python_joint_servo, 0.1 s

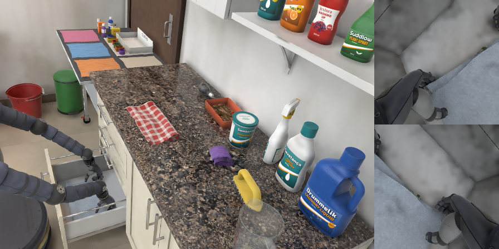R joints 46 6 -76 35 46 -48 35, 557 -95 33, -39 -3 -92, 92 6 -39, 62, tips 15 8 125, 21 85 125, 4 85 125, -12 84 122, -28 87 110. L joints 48 15 -83 41 56 -44 33, 557 163 32, -39 3 -92, -92 6 39, 63, tips 15 -7 124, 21 -85 125, 4 -85 125, -13 -83 122, -28 -88 110. Torso joints 333. Base. Camera 269 -1289 1509, 45 69 -56, 87 -47 12
right.servo_j([0.796, 0.102, -1.319, 0.611, 0.807, -0.831, 0.605])
right.gripper.move(0.062)
right.move_thumb(0.015, 0.008, 0.125)
right.move_index(0.021, 0.085, 0.125)
right.move_middle(0.004, 0.085, 0.125)
right.move_ring(-0.012, 0.084, 0.122)
right.move_little(-0.028, 0.087, 0.110)
left.servo_j([0.830, 0.265, -1.453, 0.708, 0.971, -0.772, 0.569])
left.gripper.move(0.063)
left.move_thumb(0.015, -0.007, 0.124)
left.move_index(0.021, -0.085, 0.125)
left.move_middle(0.004, -0.085, 0.125)
left.move_ring(-0.013, -0.083, 0.122)
left.move_little(-0.028, -0.088, 0.110)
torso.move(0.333)
base.move(0.000, 0.000, 0.000)

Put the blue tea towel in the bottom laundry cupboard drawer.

right.servo_j([0.802, 0.093, -1.313, 0.590, 0.815, -0.828, 0.589])
right.move_index(0.021, 0.086, 0.125)
right.move_middle(0.004, 0.086, 0.125)
right.move_ring(-0.012, 0.086, 0.121)
right.move_little(-0.027, 0.088, 0.110)
left.servo_j([0.834, 0.255, -1.448, 0.687, 0.980, -0.771, 0.553])
left.gripper.move(0.062)
left.move_thumb(0.015, -0.008, 0.124)
left.move_index(0.021, -0.086, 0.125)
left.move_ring(-0.013, -0.086, 0.121)
left.move_little(-0.028, -0.088, 0.109)
